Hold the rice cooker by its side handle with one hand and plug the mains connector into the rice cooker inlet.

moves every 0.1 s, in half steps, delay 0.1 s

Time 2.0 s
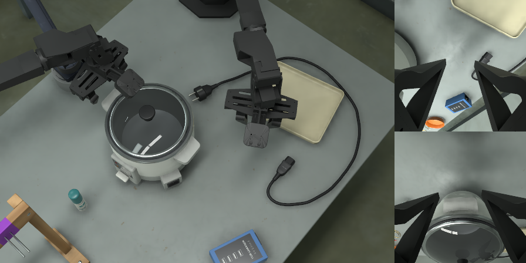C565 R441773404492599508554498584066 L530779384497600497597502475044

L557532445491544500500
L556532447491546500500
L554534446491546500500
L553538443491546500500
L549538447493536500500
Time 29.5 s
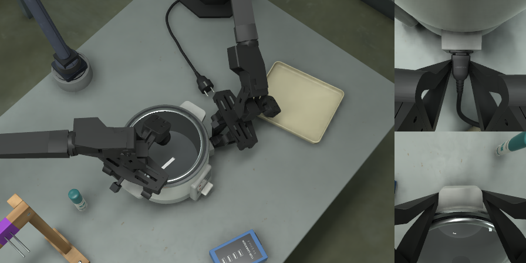C565 R461778348492600503413491548063 L507803386462591483461501592024

R510488587509484492500 L384506501487520534500
L384494498491518527500
R510488575507486492500 L393454482492514507500
R509488572 L391422472490514490500
R510488579509486492500 L376406466488516484500
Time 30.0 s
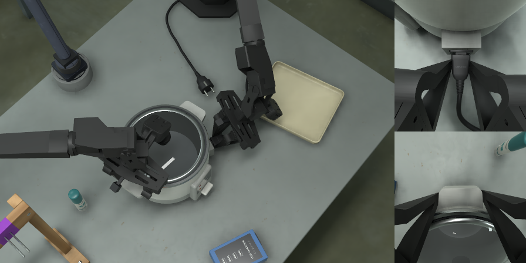C565 R461778348491600503413491548063 L507804386454586479461502592024

R511488582 L375418468484520491500
R509488577 L390458479485520510500
R511488578 L396488489485520526500
R510490587509484492500 L385506496487520534500
L384494494491518527500
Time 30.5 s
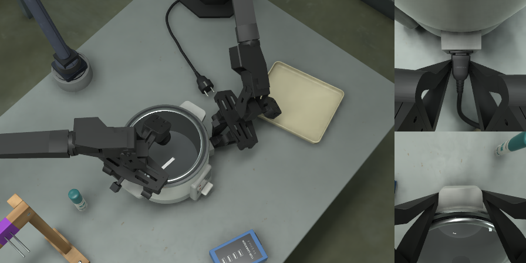C565 R461778348491600503413491548063 L507804386458589480463503593024

R509490577508486491500 L395452482491514504500
R508490574 L394420472491514488500
R508490583 L379404465488516484500
R509490586509484492500 L377416469485518494500
R508488578509486492500 L392458480484518512500
